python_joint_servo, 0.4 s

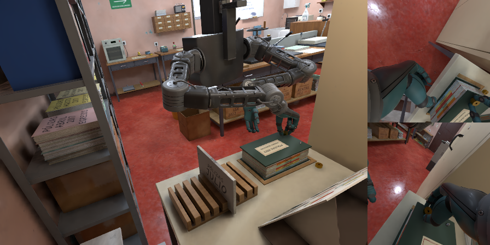R joints 79 44 -91 106 91 -49 -19, 487 -55 87, 0 -1 -100, 23 97 -1, 16, tips 14 32 124, 23 62 125, 6 64 125, -10 42 58. L joints 64 26 -105 134 17 -81 -99, 343 -54 60, 80 -55 -25, 20 -14 97, 41, tips 15 -19 124, 21 -74 125, 4 -75 125, -13 -75 121. Torso joints 303. Base. Camera 918 -785 569, -78 43 -45, 54 83 -12
right.servo_j([1.379, 0.775, -1.592, 1.851, 1.592, -0.848, -0.339])
right.gripper.move(0.016)
right.move_thumb(0.014, 0.032, 0.124)
right.move_index(0.023, 0.062, 0.125)
right.move_middle(0.006, 0.064, 0.125)
right.move_ring(-0.010, 0.042, 0.058)
left.servo_j([1.114, 0.445, -1.835, 2.345, 0.289, -1.419, -1.728])
left.gripper.move(0.041)
left.move_thumb(0.015, -0.019, 0.124)
left.move_index(0.021, -0.074, 0.125)
left.move_middle(0.004, -0.075, 0.125)
left.move_ring(-0.013, -0.075, 0.121)
torso.move(0.303)
base.move(0.000, 0.000, 0.000)

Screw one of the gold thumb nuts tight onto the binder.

right.servo_j([1.341, 0.796, -1.586, 2.047, 0.955, -0.952, 0.675])
right.gripper.move(0.001)
right.move_thumb(0.017, 0.050, 0.118)
right.move_index(0.022, 0.054, 0.122)
right.move_middle(0.006, 0.054, 0.121)
right.move_ring(-0.010, 0.043, 0.056)
left.servo_j([1.113, 0.444, -1.836, 2.344, 0.287, -1.419, -1.727])
left.move_thumb(0.015, -0.018, 0.124)
left.move_index(0.021, -0.075, 0.125)
left.move_middle(0.004, -0.076, 0.125)
left.move_ring(-0.012, -0.075, 0.121)
